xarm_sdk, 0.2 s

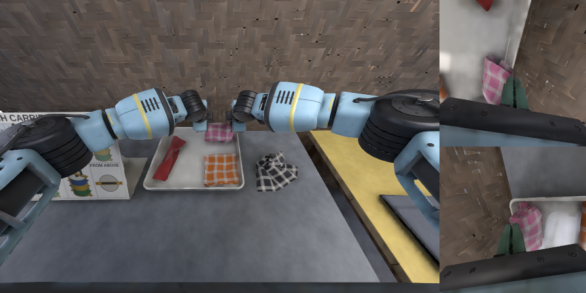R 718 -57 918, 64 11 -76, -77 0 -64, 3. L 719 61 918, 64 -11 -76, 77 1 64, 2. Base. Head 0 46. Camera 197 0 1305, 70 0 -72, 0 -100 0
right.set_servo_cartesian([718.4, -56.8, 917.7, -140.0, 4.9, -86.0])
right.set_gripper_position(22)
left.set_servo_cartesian([719.3, 61.3, 918.4, 139.8, 4.9, 86.4])
left.set_gripper_position(17)
base.move(0.0, 0.0, 0.0)
head.move(0.1, 45.8)

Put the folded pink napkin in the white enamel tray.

right.set_servo_cartesian([707.2, -57.7, 905.7, -140.0, 4.8, -86.1])
right.set_gripper_position(1)
left.set_servo_cartesian([708.9, 62.8, 906.0, 139.9, 4.8, 86.7])
left.set_gripper_position(3)
